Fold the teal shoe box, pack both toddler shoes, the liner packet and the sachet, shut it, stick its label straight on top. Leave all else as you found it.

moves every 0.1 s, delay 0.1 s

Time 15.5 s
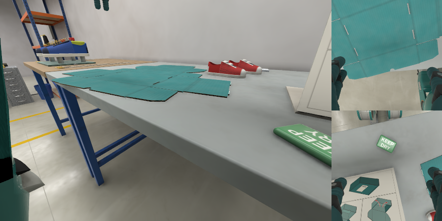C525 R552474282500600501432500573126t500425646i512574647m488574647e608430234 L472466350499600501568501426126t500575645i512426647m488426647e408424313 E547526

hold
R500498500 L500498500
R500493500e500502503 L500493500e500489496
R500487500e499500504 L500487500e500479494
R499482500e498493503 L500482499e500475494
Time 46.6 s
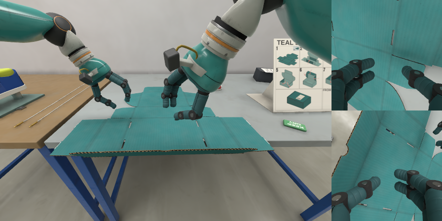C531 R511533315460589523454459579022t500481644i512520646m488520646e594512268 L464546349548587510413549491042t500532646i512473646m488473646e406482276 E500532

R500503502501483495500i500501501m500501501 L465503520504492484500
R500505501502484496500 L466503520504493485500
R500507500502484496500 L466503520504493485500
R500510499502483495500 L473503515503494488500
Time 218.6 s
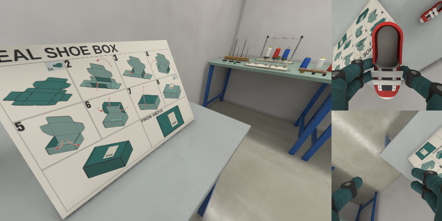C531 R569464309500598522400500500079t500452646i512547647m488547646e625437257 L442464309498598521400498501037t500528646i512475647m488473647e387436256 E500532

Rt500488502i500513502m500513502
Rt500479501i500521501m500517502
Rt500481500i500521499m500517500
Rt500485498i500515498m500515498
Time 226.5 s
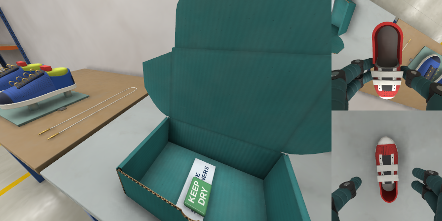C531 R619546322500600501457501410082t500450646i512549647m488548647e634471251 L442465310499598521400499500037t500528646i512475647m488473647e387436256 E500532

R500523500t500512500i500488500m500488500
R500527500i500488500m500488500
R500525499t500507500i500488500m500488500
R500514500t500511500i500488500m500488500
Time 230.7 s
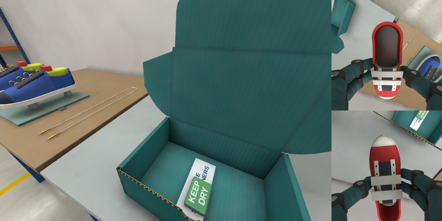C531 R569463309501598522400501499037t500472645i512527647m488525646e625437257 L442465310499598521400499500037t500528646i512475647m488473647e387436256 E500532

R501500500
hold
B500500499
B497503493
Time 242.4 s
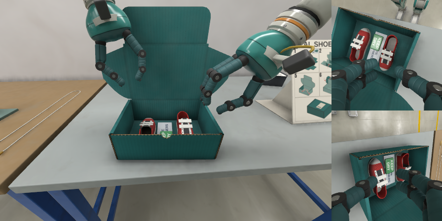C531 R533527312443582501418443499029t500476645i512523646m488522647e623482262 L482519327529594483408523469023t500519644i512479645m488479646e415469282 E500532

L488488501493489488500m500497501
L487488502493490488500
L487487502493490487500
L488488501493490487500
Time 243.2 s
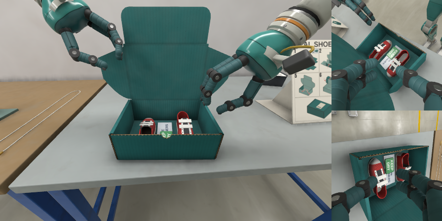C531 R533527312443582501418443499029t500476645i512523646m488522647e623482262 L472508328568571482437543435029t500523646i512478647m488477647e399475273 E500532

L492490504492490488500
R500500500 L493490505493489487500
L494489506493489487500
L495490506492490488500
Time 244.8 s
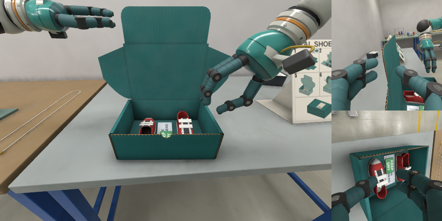C531 R532527312443582501418443499029t500476645i512523646m488522647e623482263 L470490345597503524523519404029t500523646i512478647m488477647e393497259 E500532

hold
L500500500
hold
R500507500 L506500500
R500518501500499500500 L516500502499499500500
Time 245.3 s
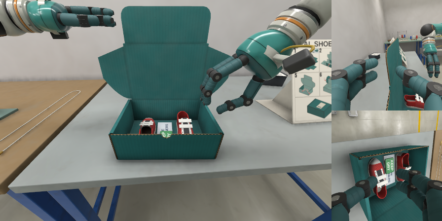C531 R533527312443582501418443499029t500476645i512523646m488522647e623482263 L470489345597501525525517405029t500523646i512478647m488477647e393499259 E500532

R500522502 L523501503498499500500
R500518502500499500500 L524500504498499500500
R501513500 L519499503t500495500i500505500m500505500
R500511500e499501500 L510501501
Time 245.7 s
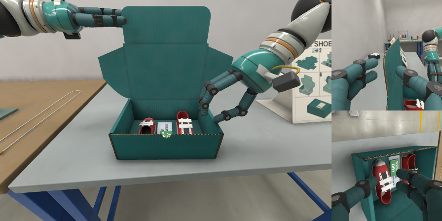C531 R532535312443582500418443498029t500476645i512523646m488522647e622486262 L479489346596501526526515405029t500523646i512478647m488477647e396499261 E500532

R500510500 Lt500495500i500505500m500505500
R500508500t500495502 Lt500495500i500505500m500505500
Rt500492503 Lt500495500i500505500m500505500
Rt500490504 Lt500495500i500505500m500505500
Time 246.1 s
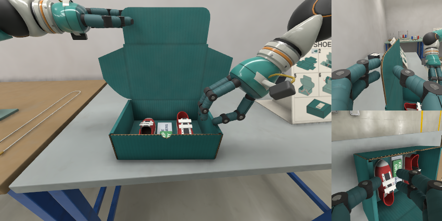C531 R533537313443582500418443498022t500483643i512523646m488522647e622486262 L481490347596501527526515405018t500518646i512483647m488483647e397500262 E500532

Rt500488504 Lt500495500i500505500m500505500
Rt500486505 Lt500495500i500505500m500505500
Rt500485505 Lt500495500i500505500m500505500
Rt500484505 Lt500495500i500506500m500506500
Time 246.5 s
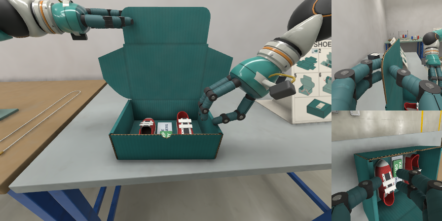C531 R533537313443582500418443498023t500483643i512523646m488522647e622486263 L481490347596501527526515405006t500512646i512489647m488488647e397500262 E500532

Rt500483505 L500499500503500500500t500499500i500501500m500506500
Rt500482505 L500500497509500502500t500496498i500504498m500503499
Rt500481504 L500500495514500504500t500488494i500510495m500507496
Rt500480504 L500500494517500505500t500480489i500517492m500511493e496503495
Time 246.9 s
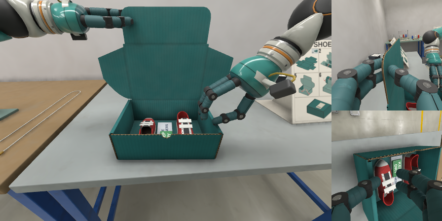C531 R533537313443582500418443498024t500482644i512523646m488522647e622486263 L481490346596501527526521406001t500510646i512490648m488494647e397501261 E500532

Rt500480504 L500501493518500505500t500479488i500519491m500513493
Rt500479504 L500503493517500505500m500511494
Rt500479504 L499504493517500505500t500480489
Rt500478504 L499505492518500505500i500520491
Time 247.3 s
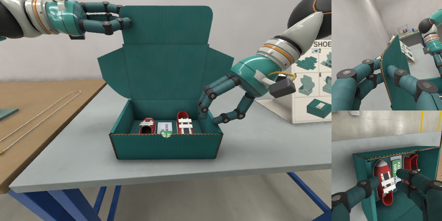C531 R533537313443582500418443497026t500480644i512523646m488522647e622486263 L481490343596501527523546415000t500508645i512490647m488496645e396503259 E500532

Rt500478504 L500507493518500505500i500521490m500510495
Rt500477504 L500508493517500505500
L499510494517500506500
L499512495518499507500e499507492
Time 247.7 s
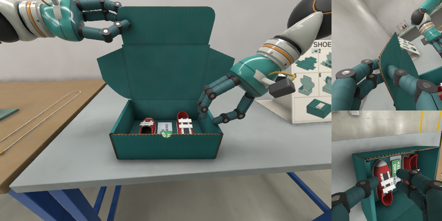C531 R532536313443582500418443497027t500479644i512523646m488522647e622486263 L482491339596500527520569430000t500507645i512488647m488496645e396508256 E500532

L500514496517499506500e499508493
L499515497517500506500e501509493
L499515497517500506500
L499512497517500506500t500483491m500515493
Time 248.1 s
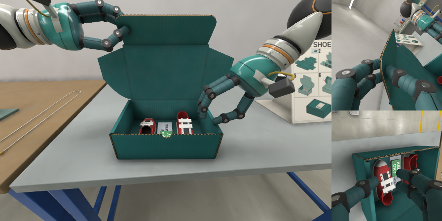C531 R532536313443582500418443497028t500478645i512523646m488522647e621486263 L482495336596500527514586451000t500506644i512490647m488493646e397511253 E500532

L499513497517500506500
L499512499517499506500
L499513501517499506500
L499513501517500505500
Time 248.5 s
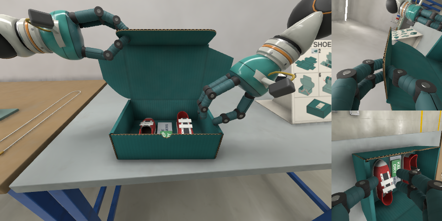C531 R532536313443582500418443497028t500478645i512523646m488522647e621486263 L481498334596500527507597476000t500506645i512491646m488493646e399516250 E500532

L499513501517500505500
L499513501517500506500
L499513502517499506500t500482490i500517492e503505497
L499513504516499505500
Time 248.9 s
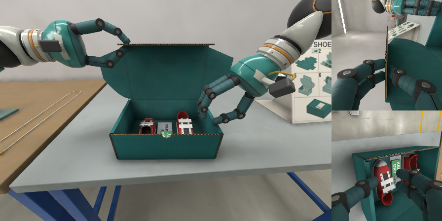C531 R532536313443582500418443497028t500478645i512523646m488522647e621486263 L482503333596500527499600502000t500507645i512492646m488493646e402520248 E500532

L499514505516500505500
L499515505517500506500
L499515507517499506500
L499515508516499505500
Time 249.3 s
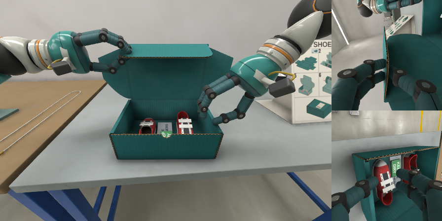C531 R532536313443582500418443497028t500478645i512523646m488522647e621486263 L482507334596500527492595529000t500507645i512493646m488492646e405522248 E500532

L499515510515500505500
Rt500479503 L499514510514500505500i500515493m500518491
L499511508509499504500t500490495i500507497m500510496
Rt500480503 L499507503t500499500i500499500m500501500
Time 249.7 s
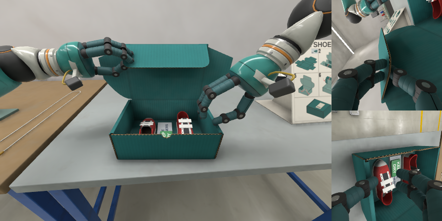C531 R532536313443582500418443497028t500478645i512523646m488522647e621486263 L482511337596500527486585551000t500507645i512493646m488491647e409524250 E500532

L499502500497500500500t500501500i500498500m500499500
Rt500480504 L500497497494500499500t500503500i500497500m500499500
L501492496492500499500t500504499i500497499m500498499
L501491495492500499500t500509500i500493499m500494499
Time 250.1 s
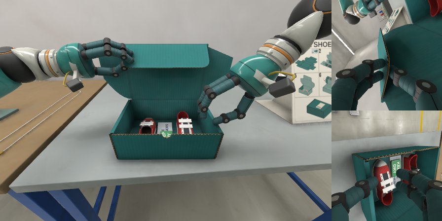C531 R532536313443582500418443497028t500478644i512523646m488522647e622486263 L481511337596500527485585551003t500508645i512489647m488488647e409524249 E500532

Rt500481504 L501491495493500498500t500512500i500488499m500489499e491495498
L501491495493500498500i500488500m500491500
R502501500 L495491496495500499500t500507500i500490500m500495500
R502485500 L486493497500501500500t500503500
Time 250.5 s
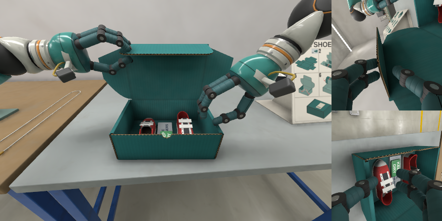C531 R532536313443582500418443497029t500477645i512523646m488522647e622486263 L481507334596501528487589543020t500518645i512480646m488482646e405522248 E500532

R505473503501498500500t500484502 L477493499505501501500t500503500i500496500m500499500
R510471509505493502500t500496500 L472494500508501503500i500499500
R515476513507489503500t500512498 L475497502509504506500i500501500
R518482516509487503500t500515497 L482500505508507510500i500505500
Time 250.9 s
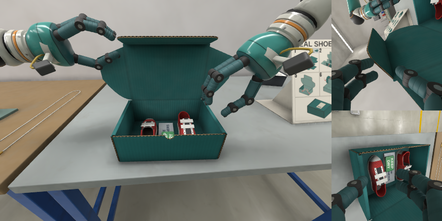C531 R535526314442582500419442491046t500460648i512523646m488522647e623481263 L472503333596502527485587547031t500523645i512472646m488478646e401520246 E500532

R520484518510485503500t500513497 L487500508507509513500i500506500
R521485519510485503500 L489501508507510513500
R520485519510486503500t500503500 L488501508507510513500
R520486518510485503500 L488501507507510513500
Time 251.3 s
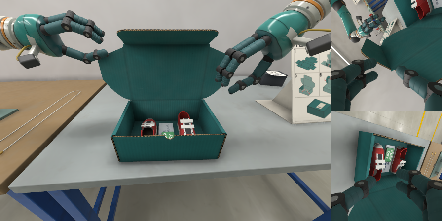C531 R543518322438579499426442466031t500475645i512523646m488522647e623479262 L465503335598516515478578559030t500524645i512477646m488478646e399511254 E500532

R520485518510485503500 L488500507508509513500
R520485518510486502500 L489501507508509514500
R520485518510486502500 L490500507507510514500
R519485518510485503500 L490501508507510513500
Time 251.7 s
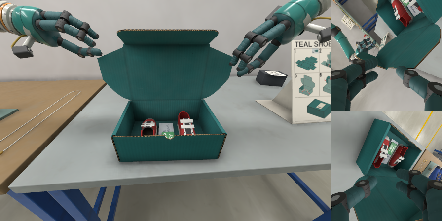C531 R552511330436576497439446442030t500476646i512523646m488522647e622478265 L460503338594534504473565571029t500524645i512478646m488478646e399500263 E500532

R517489519510485503500 L490502508507509513500
R511492520510486503500 L491503508507509513500
R505496521510486502500 L493504509508509513500
R501501521510485502500 L495506510508510513500
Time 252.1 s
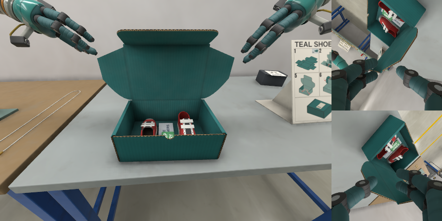C531 R559505338433574494457454422030t500476646i512523646m488522647e616476270 L455504341585553495473551582029t500524645i512478646m488478646e403490271 E500532

R498504522510485502500 L495507510507510514500
R498504522510486503500 L495507510507509514500
R498502516508489502500 L496506508506507510500
R499501507
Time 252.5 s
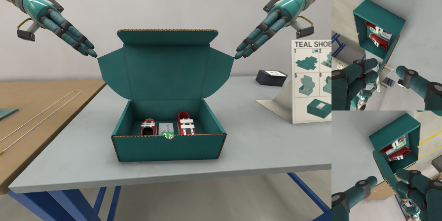C531 R559505347431572489478465409030t500476646i512523646m488522647e602473280 L452507346571569490478536591029t500524645i512478646m488478646e409480278 E500532

R500501502
L501500500500500501500
hold
hold
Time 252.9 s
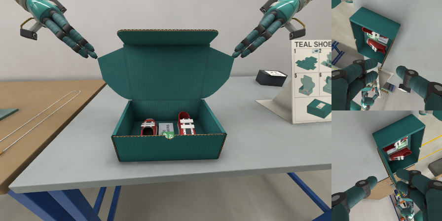C531 R559506349432572488483468407030t500476646i512523646m488522647e598472282 L452508346568573489479533592029t500524645i512478646m488478646e410479279 E500532

hold
R501502496503500500500 L502503494502499500500
R500505492505499500500 L506505489504499500500
R496509492 L509509490503499500500e484515488
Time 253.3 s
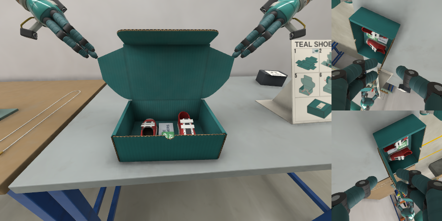C531 R559506349432572490482470406030t500476646i512523646m488522647e601473280 L452508346568573491479531593029t500524645i512478646m488478646e409480277 E500532

R490512496502499501500e507507495 L512511495502499500500e493511493
R487516499 L514517498e501512497
R486515500t500505500i500497501m500495500 L515516500t500496500i500503500m500504500
R488515500t500506500i500496501m500494500 L511514501i500504500
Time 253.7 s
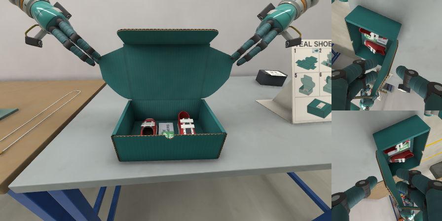C531 R555510347431572492484474405030t500476646i512523646m488522647e605477278 L457513343568573494478528593029t500524645i512478646m488478646e405486274 E500532

R493508500i500495500m500494499 L507508501t500495500m500504500
Rt500506500i500494500m500494500 Lt500496500i500504500m500505500
R499501500t500506500i500494500m500494500 Lt500496500i500504500
Rt500506500i500494500m500495500 Lt500496500m500504500
